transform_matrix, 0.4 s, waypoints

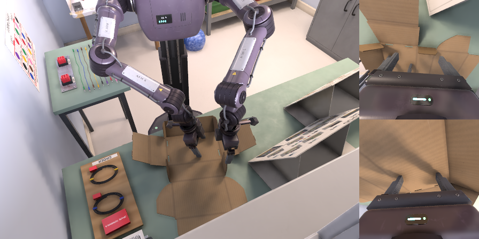R 525 48 867, 13 33 -94, -93 36 0, 88. L 607 126 955, -1 -4 -100, 100 -2 -1, 108. Base. Camera 1094 -66 1764, -63 4 -78, 13 99 -6
right matrix: -0.339 -0.932 0.129 0.525 -0.872 0.362 0.330 0.048 -0.355 -0.001 -0.935 0.867; gripper: 0.088
left matrix: 0.019 1.000 -0.012 0.607 0.999 -0.020 -0.038 0.126 -0.039 -0.011 -0.999 0.955; gripper: 0.108
base: 0.000 0.000 0.000

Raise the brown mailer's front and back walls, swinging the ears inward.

right matrix: -0.336 -0.933 0.126 0.524 -0.876 0.359 0.322 0.046 -0.346 -0.002 -0.938 0.852
left matrix: 0.022 1.000 -0.011 0.619 0.999 -0.022 -0.036 0.125 -0.036 -0.010 -0.999 0.899
